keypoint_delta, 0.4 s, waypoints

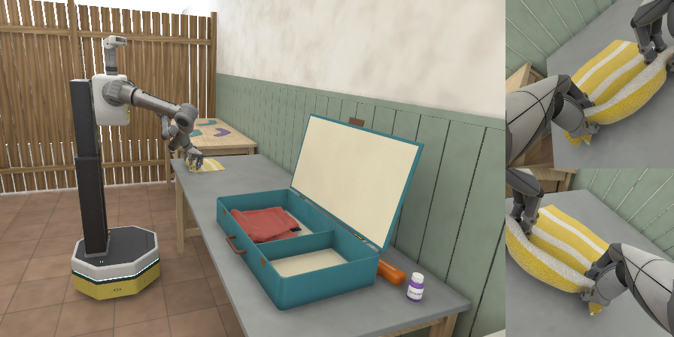R -347 660 2057, -8 100 3, 90 6 43, 10, tips 15 28 135, 25 54 136, 7 56 137, -12 53 132. L -410 661 2218, -4 100 -7, -97 -6 -25, 15, tips 15 -27 135, 26 -57 137, 7 -59 137, -12 -55 132. Base. Camera 685, 1 30 95, 100 -5 0

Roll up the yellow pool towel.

R511499503487496498470499489t507552474i493474486m498482490r500499500 L511499505494496495464499488t504468490i495519493m499511495r500503499 B500500500
